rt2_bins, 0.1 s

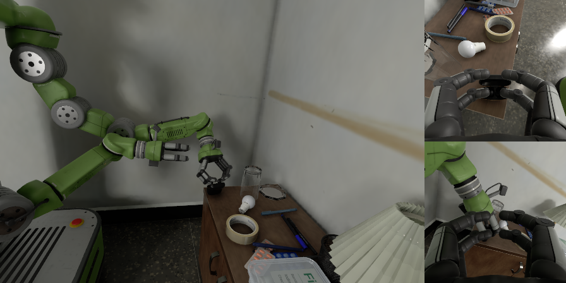R 553 71 157, 99 -6 -8, -2 -90 44, 12, tips 18 -14 131, 18 14 131, -18 14 131, -18 -14 131. L 656 33 57, 16 -69 -70, -97 -23 0, 17, tips 18 17 130, 18 -16 131, -18 -17 130, -18 17 130. Camera 459 -609 445, 23 92 -32, 97 -22 8

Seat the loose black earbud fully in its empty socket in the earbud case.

0 128 128 128 128 128 128 231 128 128 128 128 128 128 128 128 128 128 128 128 128 128 129 128 128 128 216 128 130 128 128 126 128 128 125 128 128 131 128
